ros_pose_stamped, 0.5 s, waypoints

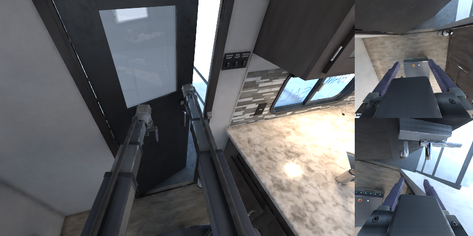R 835 -332 1078, 23 -25 -94, 21 -93 30, 54. L 638 3 1065, 0 0 -100, 0 -100 0, 80. Camera 42 -21 1771, 72 -18 -67, -24 -97 0
right_pose: {position: {x: 0.8352, y: -0.3316, z: 1.0785}, orientation: {x: 0.978, y: 0.120, z: 0.100, w: 0.139}}
right_gripper: {position: 0.0540}
left_pose: {position: {x: 0.6377, y: 0.0035, z: 1.0648}, orientation: {x: -1.000, y: 0.000, z: 0.001, w: 0.001}}
left_gripper: {position: 0.0800}

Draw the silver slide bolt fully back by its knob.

right_pose: {position: {x: 0.8687, y: -0.3462, z: 1.0805}, orientation: {x: 0.974, y: 0.132, z: 0.110, w: 0.150}}
right_gripper: {position: 0.0510}
left_pose: {position: {x: 0.6370, y: 0.0028, z: 1.0651}, orientation: {x: -1.000, y: 0.000, z: 0.000, w: 0.001}}
